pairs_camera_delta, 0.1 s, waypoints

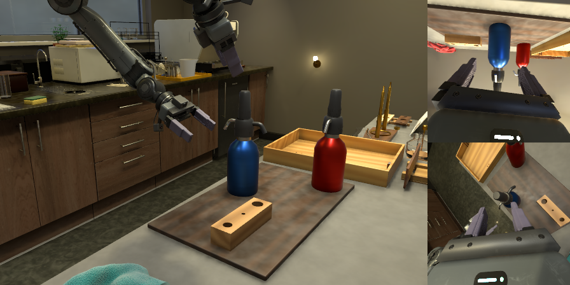R 41 -185 859, 37 66 65, 34 56 -76, 52. L -40 -34 1037, 73 60 -34, 61 -34 71, 93. Base. Camera 432, 0 -96 -29

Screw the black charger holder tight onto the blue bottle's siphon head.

done
